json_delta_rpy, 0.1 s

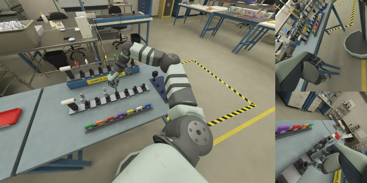R 542 -217 140, 0 0 -100, 21 98 0, 12, tips 13 26 104, 17 51 105, 3 51 104, -11 50 102. L 197 482 159, -8 9 -99, -61 79 12, 30, tips 13 -18 104, 17 -60 105, 3 -60 105, -11 -61 103. Base. Head -41 50. Camera 112 -50 603, 48 -42 -77, -66 -75 0

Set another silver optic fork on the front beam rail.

{"right": {"position": {"x": -1.0, "y": 0.7, "z": -4.9}, "grip": 0.00}}
